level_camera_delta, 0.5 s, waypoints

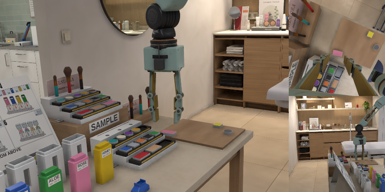R 58 370 1174, 0 100 -2, 93 0 -37, 64. Camera 455, -1 25 97, 100 5 0

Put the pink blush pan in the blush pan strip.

R507539510501511499500
